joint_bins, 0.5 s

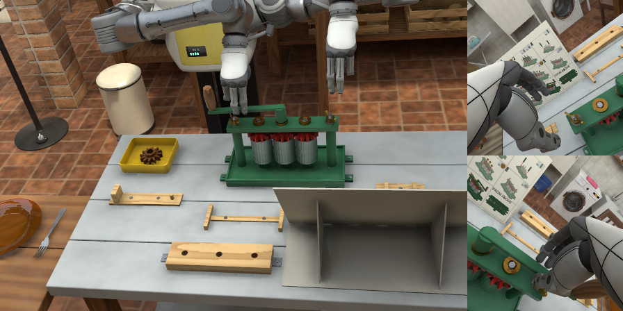R joints 108 18 -65 78 -113 99 -100, 578 161 221, 2 -6 -100, 100 -5 3, 16, tips 16 34 133, 26 66 135, 6 66 135, -11 47 60. L joints 64 92 -32 119 88 -82 43, 580 403 285, 0 0 -100, -100 6 0, 67, tips 12 -9 134, 26 -93 136, 7 -93 135, -11 -43 72. Torso joints 562. Camera 1725 368 1006, -76 -17 -63, -10 99 -14

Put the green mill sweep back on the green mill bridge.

148 135 135 120 148 133 123 112 126 115 129 128 141 128 128 141 128 128 127 134 139 140 139 126 149 114 123 169 128 128 128 128 128 128 128 128 128 128 128 128 127
